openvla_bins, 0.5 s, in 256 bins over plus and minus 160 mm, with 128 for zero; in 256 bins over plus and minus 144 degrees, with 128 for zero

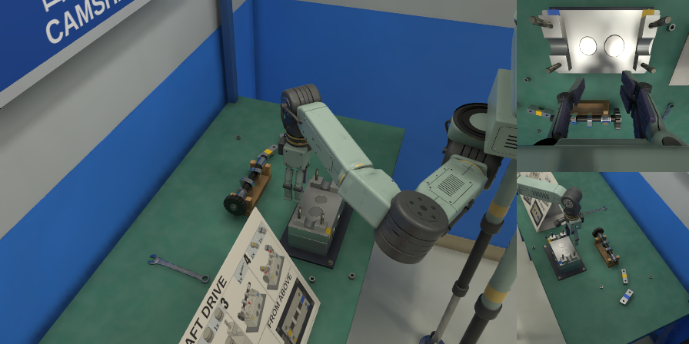R 98 35 1166, 3 74 67, -37 63 -68, 60. Base. Camera 945, -3 -74 -67

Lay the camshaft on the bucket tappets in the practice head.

64 84 169 128 128 128 158 128 128 128
